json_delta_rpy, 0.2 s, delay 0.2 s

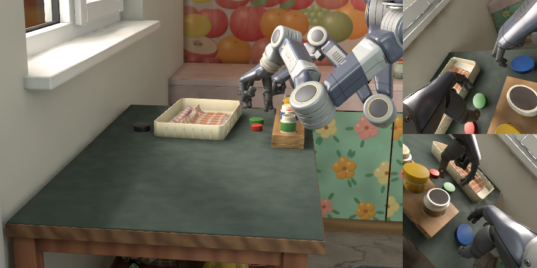R 380 -189 811, 0 0 -100, 97 24 0, 66, tips 15 6 124, 24 87 126, 6 87 126, -10 40 66, -21 39 59. L 457 -44 838, 0 0 -100, -80 60 0, 54, tips 15 -12 124, 24 -81 126, 6 -81 125, -10 -40 66, -22 -39 60. Base. Camera 368 1914 1278, 12 -96 -26, -99 -13 0

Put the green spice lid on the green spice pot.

{"right": {"position": {"x": -0.4, "y": 0.3, "z": -5.1}}, "left": {"position": {"x": 0.8, "y": -0.3, "z": -13.6}}}
